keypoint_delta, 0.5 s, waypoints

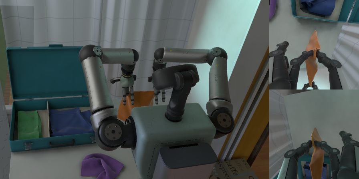R 263 1016 1384, 9 97 20, 27 17 -95, 0, tips 0 -11 143, 23 77 145, 0 5 143, -23 89 140. L 76 1011 1331, 3 98 18, -27 -17 95, 0, tips 0 10 146, 23 -78 145, 0 -7 147, -23 -87 142. Base. Camera 1320, 8 59 80, 99 -13 0

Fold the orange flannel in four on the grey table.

R507502492501501496501500495t500521488i500501500m500472481r500500500 L502501490502501497502501497t500470482i500500500m500542469r500497498 B500500500
